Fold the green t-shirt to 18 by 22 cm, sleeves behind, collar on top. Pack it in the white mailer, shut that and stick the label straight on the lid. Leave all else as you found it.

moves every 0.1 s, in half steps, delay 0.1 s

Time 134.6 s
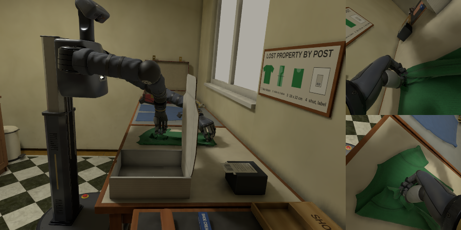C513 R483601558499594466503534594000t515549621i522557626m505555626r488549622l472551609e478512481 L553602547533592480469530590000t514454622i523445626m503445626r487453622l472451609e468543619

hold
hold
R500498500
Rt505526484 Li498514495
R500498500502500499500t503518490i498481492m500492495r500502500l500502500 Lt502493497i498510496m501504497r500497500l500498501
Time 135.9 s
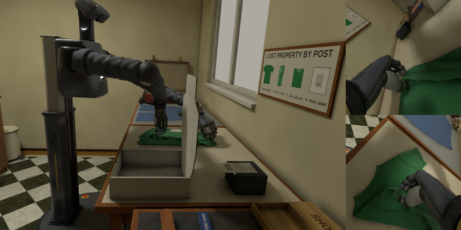C513 R483601559500596472503528596024t515527625i521566626m504566625r488565622l472567609e477513478 L553602547530594484469526591022t515471625i521435625m504435625r487435622l473435610e469541618

R500498500504500500500t500497500i500503500m500503500r500503500l501504500 L501498502504500502500t500503500i500498500m500498500r500497500l500495500e508486498
R498498501504500500500t500492500i500508500m500508500r500508500l500508500 Lt500509500i500491500m500491500r500491500l500491500
R498498501504500500500t500497500i500503500m500502500r500503500l500503500 L501498502504500502500t500503500i500497500m500497500r500497500l500497500
R500498500504500500500t500491500i500508500m500508500r500508500l500508500 Lt500509500i500491500m500491500r500491500l500491499
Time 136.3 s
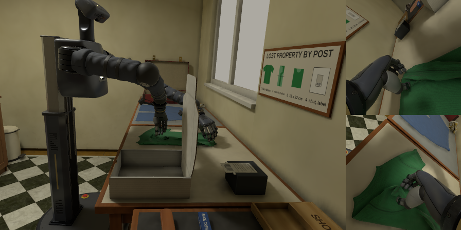C513 R483601559499597476503524597036t515521624i521572625m504572625r488573622l473575610e477514476 L553602548529595486468523592035t515478624i521428625m504428625r487427622l472426610e471538618

R501498502507500500500t500497500i500503500m500503500r500503500l500503500 L500496500504500502500t500503500i500497500m500498500r500498500l500497499
Rt500491500i500509500m500509500r500509500l500508500 Lt500509500i500491500m500491500r500491500l500492500
R500498500504500500500t500497500i500503500m500503500r500503500l500502500 L500498500504502502500t500503500i500498500m500498500r500498500l500498500
R498498501506500499500t500491500i500509500m500509500r500509500l501506500 L501500502504502502500t500509500i500491500m500491500r500491499l501494500
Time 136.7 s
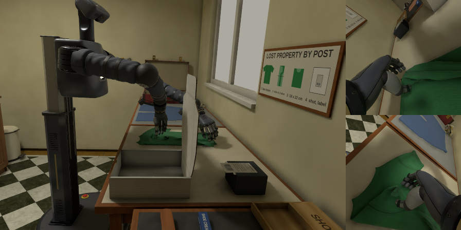C513 R483601560499598479503521598050t515514625i521579625m504579625r488580622l472582610e476515474 L553602548527596488468520592050t515485625i521421625m504421625r487420622l472418609e471537617

Ri500506500 L501498502504500502500i500494500
R500500500503500501500m500505500
Rl500502499
Ll500499500
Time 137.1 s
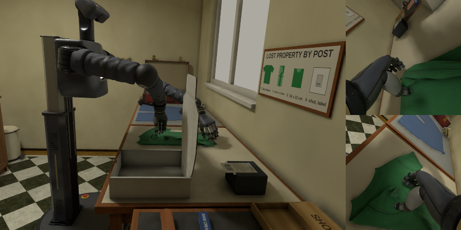C513 R483601560500599483503517598067t515506625i521588625m504588625r488589622l473588610e476515473 L553602548526596491468517593066t515493625i521413625m504412625r487412621l473412609e472536616

Rl499503499
Rr500499500l499503499 L499500498l499498500
R502502496504500500500 L497500495505498501500
R506504491509500499500l499502499 L497500490510496501500r500501500l500501500
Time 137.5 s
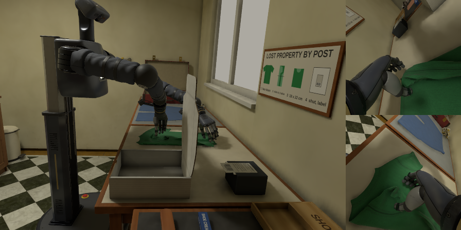C513 R483601560500599483503517599067t515505625i521588625m504588625r488588622l473587610e475515473 L553602548525596491468517593067t515494625i521412625m504412625r487411621l472410609e472536616

R512506488516500500500t500505500i500497500m500498500r500499500 L494500487517496501500t501495500i500503500m500502500
R514506489521498499500t500502500i500498500r500498500l499501499 L493502485523494503500t500498500i500502500r500502500
R515506491521498499500t501510500i500494500m500497500 L493500485523494503500t501492500i500505500m500503500l499498499
R513506494521498499500t500501500i500499500r500498500l499502499 L494500490521496504500t500499500i500501500r500502500l499498499
